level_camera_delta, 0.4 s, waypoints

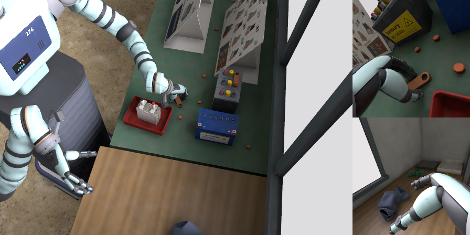R -209 805 287, 79 61 1, 3 -2 -100, 81, tips 13 -10 103, 18 89 104, 3 90 105. L 28 1141 722, 0 100 0, -87 0 -49, 28, tips 12 -19 104, 20 -59 105, 6 -60 105. Base. Camera 1153, 2 87 49, 100 -2 0

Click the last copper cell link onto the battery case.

R500500500 L500501500500500500489t500495500i500505500m499506500 B500500500
